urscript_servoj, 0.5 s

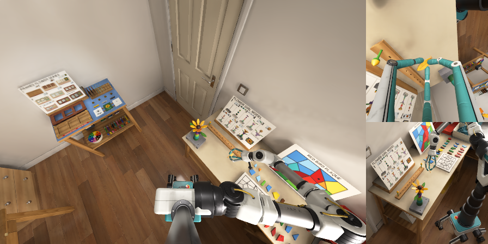R joints 58 108 -94 117 -71 40 99, 311 -399 129, 23 35 -91, 23 89 40, 14, tips 0 -17 199, 6 4 197, -14 9 199. Torso joints 416. Base. Camera 48 -11 1154, 49 1 -87, 2 -100 -1
servoj([1.0173, 1.8827, -1.6351, 2.0392, -1.2353, 0.6993, 1.7216])
rq_move(234)
set_thumb([0.000, -0.017, 0.199])
set_index([0.006, 0.004, 0.197])
set_middle([-0.014, 0.009, 0.199])
set_torso([0.416])
set_base([0.000, 0.000, 0.0000])

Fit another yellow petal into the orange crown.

servoj([1.0761, 1.6895, -1.3375, 2.1535, -1.4872, 1.0609, 1.3153])
rq_move(255)
set_thumb([0.000, -0.011, 0.197])
set_middle([-0.008, 0.001, 0.196])
set_base([0.000, 0.000, -0.0001])
